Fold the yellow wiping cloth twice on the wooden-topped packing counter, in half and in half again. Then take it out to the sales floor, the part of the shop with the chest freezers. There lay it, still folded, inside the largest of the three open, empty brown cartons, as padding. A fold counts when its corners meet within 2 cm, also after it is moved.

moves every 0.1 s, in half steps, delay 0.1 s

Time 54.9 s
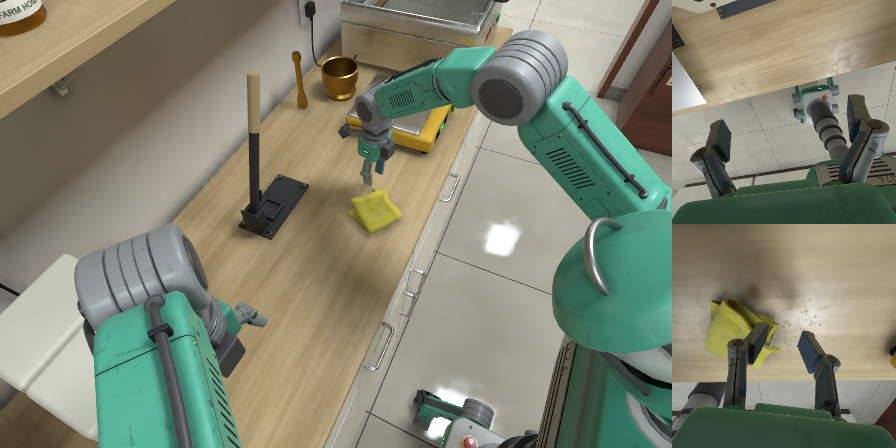C554 R513691432500600500559500581036e561588380 L460622289500600500548500588116e502565214

R517496484501432498500
R517496484500434500497e519494514
R516498486500434500500
R517498484500432500500
R516496486500432500500
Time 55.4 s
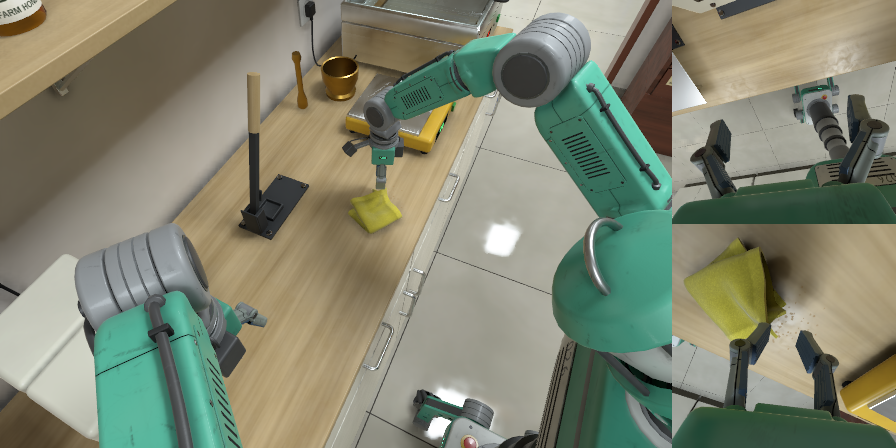C554 R518692429499600500500500600033e568584384 L460622289500600500548500588116e502565214

R516498486500436500497
R513496487500446500500
R511496490500460500500
R506496494500478500500
hold
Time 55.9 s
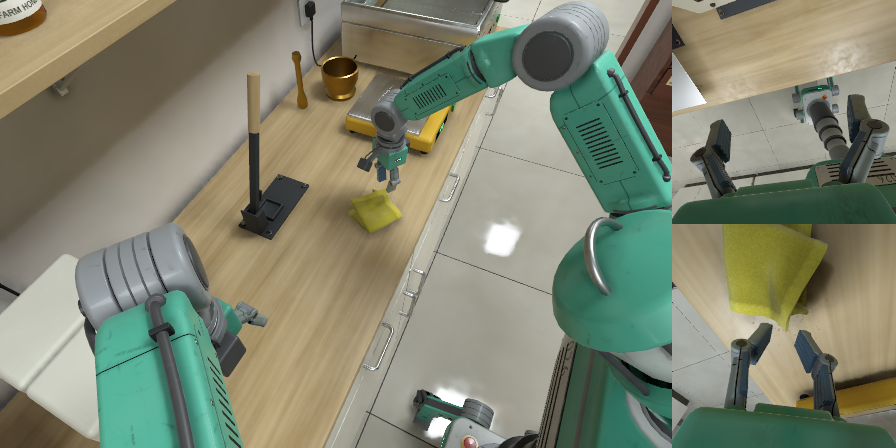C554 R521692426499600500449500586030e575582389 L460622289500600500548500588116e502565214

hold
R501502498500500500500
R502510497
R502516497500498500500
R501520498501498498500
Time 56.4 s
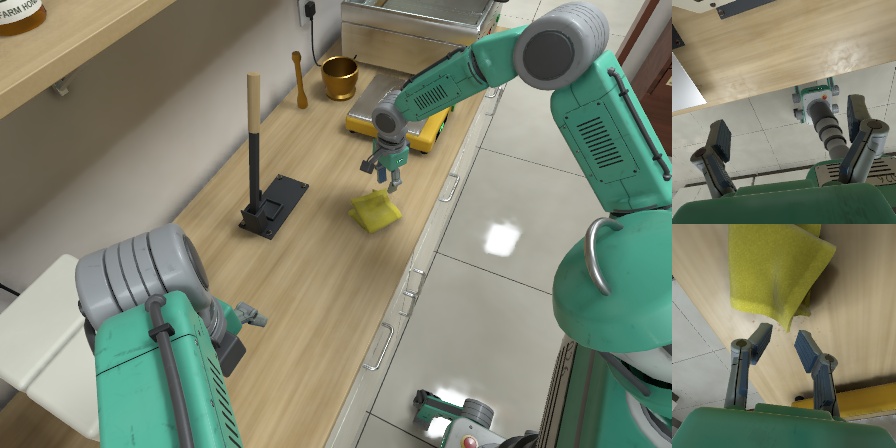C554 R521693426499600500445500584030e575582389 L460622289500600500548500588116e502565214

R503522499501498498500
R501520498500498500500
R502516497500498500500
R501512498
R501504498502498501500
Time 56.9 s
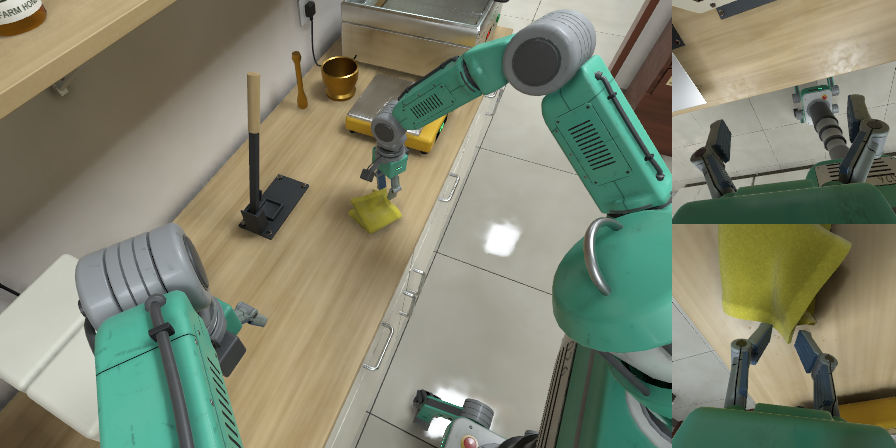C554 R521699426500600500444500583030e573586391 L460622289500600500548500588116e502565214

hold
R502496497500500500500
hold
R501496498500500500490
R502496497
R503496495500500500480
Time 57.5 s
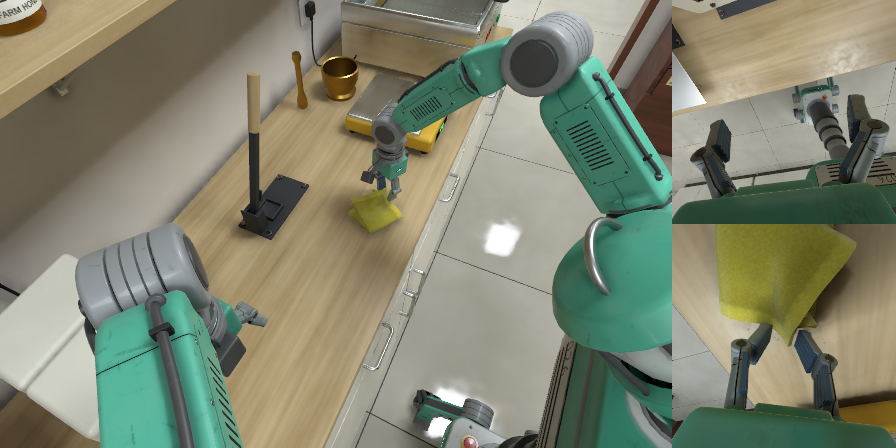C554 R521700426500600500443500582030e573586391 L460622289500600500548500588116e502565214

R503496495
R503496495500500500470
R503496495
R503496495
hold
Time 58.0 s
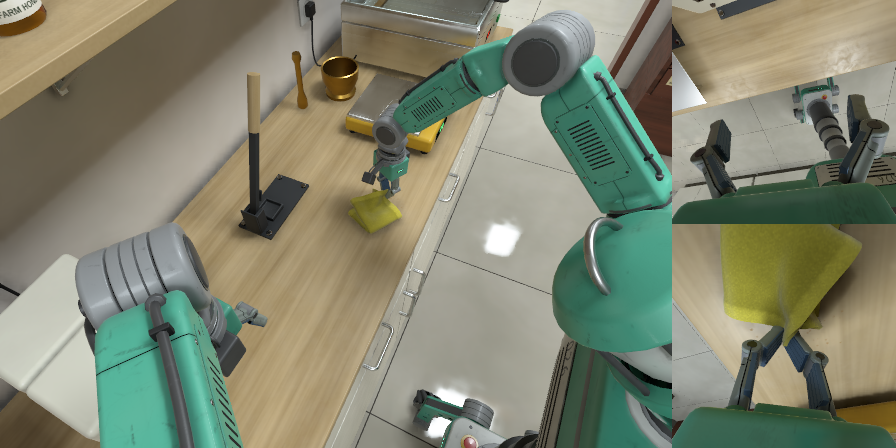C554 R522700425500600500443500582003e573586391 L460622289500600500548500588116e502565214

hold
hold
R500496496
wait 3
R500488496
R500480496500498500500
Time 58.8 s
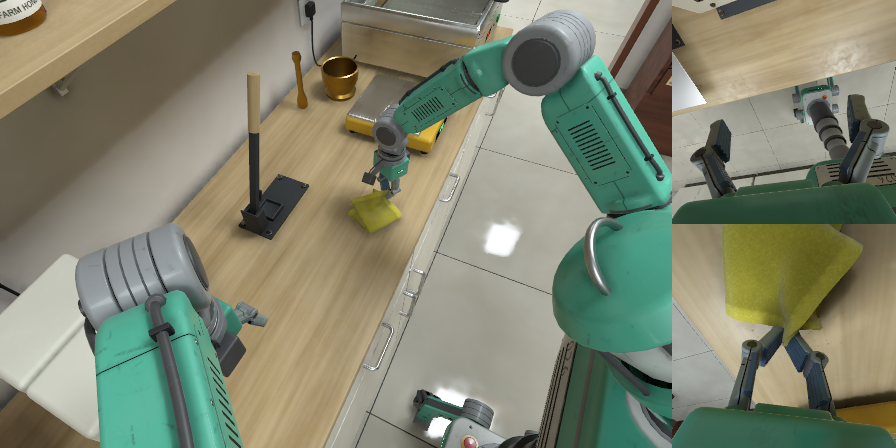C554 R522700425500600500443500582003e573586391 L460622289500600500548500588116e502565214

R500470493502496501500
R498466492500496500500
R498466492500496500500
R499474494
R500486496
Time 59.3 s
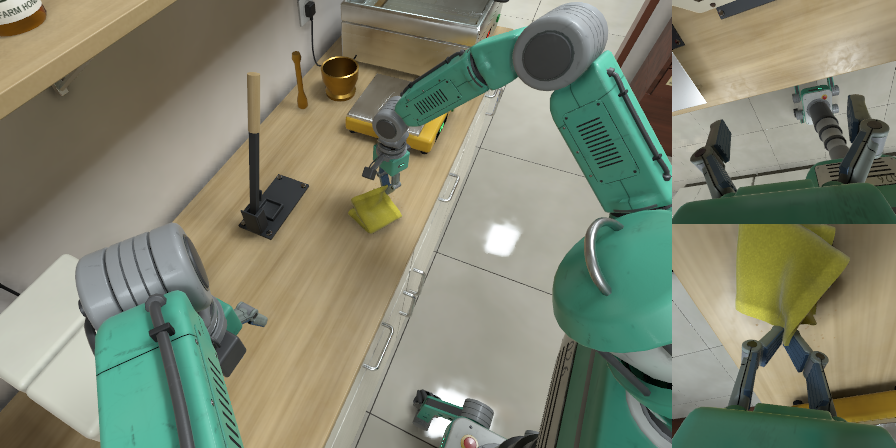C554 R522694424500600500441500581003e575582389 L460622289500600500548500588116e502565214

hold
hold
R494498499500494500500
R485502498500488500500
R476506497501484498500
